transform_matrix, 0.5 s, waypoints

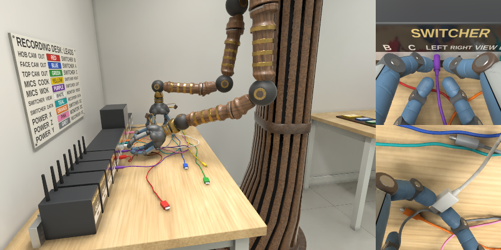R 568 -240 43, 0 1 -100, 46 89 1, 17, tips 0 -18 162, 117 0 177, 0 18 162, -116 0 176. L 645 136 56, 90 18 -41, 42 -64 65, 26, tips 0 23 179, 23 0 179, 0 -23 178, -22 0 179. Base. Camera 303 1178 436, 6 -97 -25, -100 -5 -3
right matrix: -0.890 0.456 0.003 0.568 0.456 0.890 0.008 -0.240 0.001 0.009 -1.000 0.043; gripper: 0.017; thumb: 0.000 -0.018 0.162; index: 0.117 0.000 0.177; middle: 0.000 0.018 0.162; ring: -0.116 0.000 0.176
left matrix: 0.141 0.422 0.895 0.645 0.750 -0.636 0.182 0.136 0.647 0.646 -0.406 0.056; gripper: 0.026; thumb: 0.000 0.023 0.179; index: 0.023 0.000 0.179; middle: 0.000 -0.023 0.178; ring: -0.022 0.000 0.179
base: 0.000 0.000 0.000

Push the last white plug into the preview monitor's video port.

right matrix: -0.927 0.363 0.092 0.555 0.374 0.879 0.296 -0.200 0.027 0.309 -0.951 0.084; gripper: 0.001; thumb: 0.000 -0.013 0.159; index: 0.116 0.000 0.177; middle: 0.000 0.008 0.156; ring: -0.116 0.000 0.177
left matrix: 0.222 0.520 0.824 0.576 0.786 -0.597 0.165 0.123 0.577 0.611 -0.541 0.110; gripper: 0.038; thumb: 0.000 0.028 0.179; index: 0.028 0.000 0.179; middle: 0.000 -0.029 0.178; ring: -0.029 0.000 0.179
